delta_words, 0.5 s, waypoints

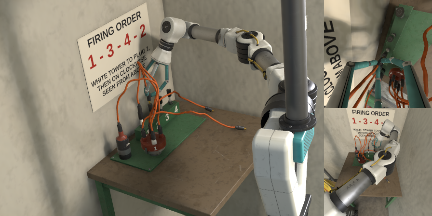R -177 941 1849, -46 88 -11, 62 23 -75, 10, tips 0 -8 199, 15 8 199, -8 5 199. Base. Camera 1125, -6 48 87, 99 13 0

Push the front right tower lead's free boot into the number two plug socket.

R down 10 tipaway 0 close 10t500509497i486494495m511492495 B500501500
